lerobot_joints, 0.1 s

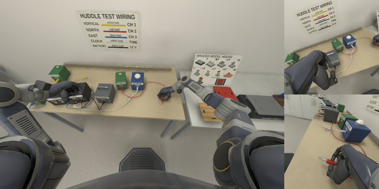R joints 38 61 -91 44 116 -67 -63, 523 -174 35, -33 17 -93, 45 90 0, 2, tips 18 34 106, 19 58 108, 6 44 64, -10 43 57, -22 42 52. L joints 70 40 -30 124 65 -114 16, 373 298 308, 0 -34 -94, -100 0 0, 9, tips 18 -30 106, 18 -64 108, 6 -43 74, -10 -40 66, -22 -39 60. Torso joints 667. Base. Camera 107 -1 698, 58 -1 -81, -2 -100 0
{"right_j1.pos": 37.5, "right_j2.pos": 61.4, "right_j3.pos": -91.3, "right_j4.pos": 43.9, "right_j5.pos": 115.7, "right_j6.pos": -67.5, "right_j7.pos": -63.4, "right_grip.pos": 2, "right_thumb_x.pos": 17.9, "right_thumb_y.pos": 33.8, "right_thumb_z.pos": 106.1, "right_index_x.pos": 18.9, "right_index_y.pos": 58.0, "right_index_z.pos": 107.7, "right_middle_x.pos": 6.4, "right_middle_y.pos": 44.3, "right_middle_z.pos": 64.1, "right_ring_x.pos": -10.0, "right_ring_y.pos": 42.7, "right_ring_z.pos": 56.6, "right_little_x.pos": -21.9, "right_little_y.pos": 41.6, "right_little_z.pos": 51.5, "left_j1.pos": 70.4, "left_j2.pos": 39.6, "left_j3.pos": -29.7, "left_j4.pos": 123.5, "left_j5.pos": 65.3, "left_j6.pos": -113.8, "left_j7.pos": 16.0, "left_grip.pos": 9, "left_thumb_x.pos": 17.8, "left_thumb_y.pos": -29.7, "left_thumb_z.pos": 106.2, "left_index_x.pos": 17.5, "left_index_y.pos": -64.0, "left_index_z.pos": 108.2, "left_middle_x.pos": 6.4, "left_middle_y.pos": -43.3, "left_middle_z.pos": 73.9, "left_ring_x.pos": -9.9, "left_ring_y.pos": -40.4, "left_ring_z.pos": 66.0, "left_little_x.pos": -21.5, "left_little_y.pos": -39.2, "left_little_z.pos": 59.5, "t1.pos": 666.6, "forward.pos": 0.0, "left.pos": 0.0, "turn_left.pos": 0.0}

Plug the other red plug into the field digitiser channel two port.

{"right_j1.pos": 39.1, "right_j2.pos": 61.4, "right_j3.pos": -91.6, "right_j4.pos": 46.3, "right_j5.pos": 115.0, "right_j6.pos": -66.0, "right_j7.pos": -60.9, "right_grip.pos": 0, "right_thumb_x.pos": 18.9, "right_thumb_y.pos": 38.8, "right_thumb_z.pos": 103.1, "right_index_x.pos": 19.9, "right_index_y.pos": 52.0, "right_index_z.pos": 104.7, "right_middle_x.pos": 6.5, "right_middle_y.pos": 43.9, "right_middle_z.pos": 64.1, "right_ring_x.pos": -10.1, "right_ring_y.pos": 43.0, "right_ring_z.pos": 56.5, "right_little_x.pos": -21.3, "right_little_y.pos": 41.3, "right_little_z.pos": 51.8, "left_j1.pos": 70.5, "left_j2.pos": 39.6, "left_j3.pos": -29.7, "left_j4.pos": 123.6, "left_j5.pos": 65.3, "left_j6.pos": -113.8, "left_j7.pos": 16.0, "left_grip.pos": 9, "left_thumb_x.pos": 17.8, "left_thumb_y.pos": -29.7, "left_thumb_z.pos": 106.3, "left_index_x.pos": 17.4, "left_index_y.pos": -63.7, "left_index_z.pos": 108.1, "left_middle_x.pos": 6.4, "left_middle_y.pos": -43.8, "left_middle_z.pos": 73.5, "left_ring_x.pos": -9.9, "left_ring_y.pos": -40.0, "left_ring_z.pos": 65.9, "left_little_x.pos": -21.2, "left_little_y.pos": -38.8, "left_little_z.pos": 58.9, "t1.pos": 666.7, "forward.pos": 0.0, "left.pos": 0.0, "turn_left.pos": 0.0}
